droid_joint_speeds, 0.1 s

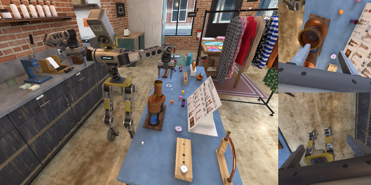R joints 133 41 -94 114 -50 99 -106, 315 -134 436, 0 0 -100, 0 -100 0, 110. L joints 102 0 75 117 72 97 61, 214 498 327, 0 0 -100, -1 100 0, 74. Torso joints 452. Base. Camera 1149 541 751, -83 -22 -51, -23 97 -4

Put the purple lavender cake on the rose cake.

[-0.02, -0.01, -0.01, -0.03, -0.02, 0.00, -0.03, 0.00, -0.02, -0.02, 0.01, -0.02, 0.01, 0.00, 0.04, 0.33, 0.000, 0.018, -0.001, 0.00]
